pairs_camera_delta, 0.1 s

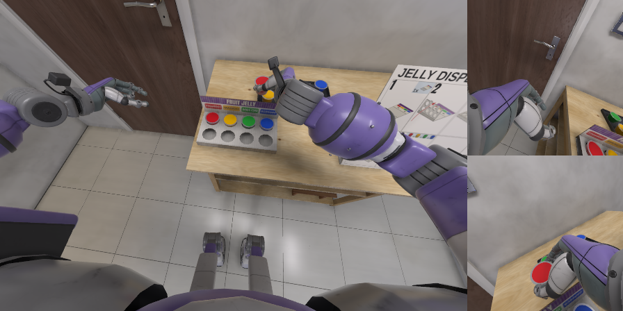R 96 -229 489, -52 -25 81, 74 -61 29, 30, tips 15 16 124, 15 76 125, 7 45 63, -10 43 56. L -283 -180 487, 76 6 65, 34 81 -48, 22, tips 15 -21 124, 15 -73 125, 7 -43 74, -10 -41 66. Base. Head 3 65. Camera 505, 0 -43 -90

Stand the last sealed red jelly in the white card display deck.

R: position x=-51 y=+26 z=-12 rotation rx=-0.1 ry=+0.4 rz=-0.2 grip=-15 thumb thumb_x=+1 thumb_y=+12 thumb_z=-2 index index_x=+1 index_y=-12 index_z=-2 middle middle_x=+0 middle_y=+0 middle_z=+0 ring ring_x=+0 ring_y=+0 ring_z=+0 | L: position x=+0 y=+0 z=+0 grip=+1 thumb thumb_x=+0 thumb_y=+0 thumb_z=+0 index index_x=+0 index_y=+0 index_z=+0 middle middle_x=+0 middle_y=-1 middle_z=+0 ring ring_x=+0 ring_y=+0 ring_z=+0
